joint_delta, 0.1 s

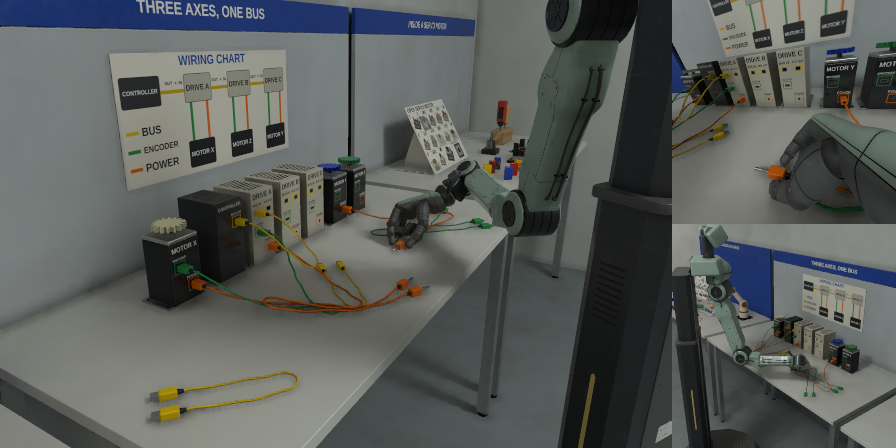R joints 21 11 85 54 -96 -31, 524 48 18, -35 58 -74, 86 51 0, 15, tips 20 33 148, 20 80 150, 8 52 89, -13 48 80. Torso joints 674. Base. Camera -560 838 521, 83 -45 -32, -48 -88 0

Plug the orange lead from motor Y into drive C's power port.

R500500500500501499494t499504500i500495500m500500500r500500500 B500500500
